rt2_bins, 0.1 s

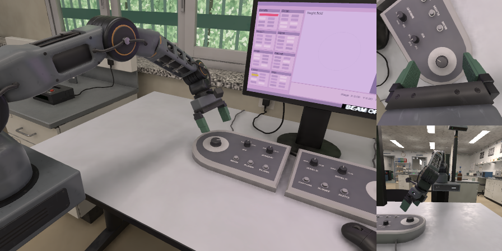R 645 -213 124, -9 -53 -84, -93 35 -12, 94. Camera -84 -513 505, 78 44 -45, 50 -87 2

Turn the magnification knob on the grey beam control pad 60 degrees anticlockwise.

0 129 129 122 128 128 128 98
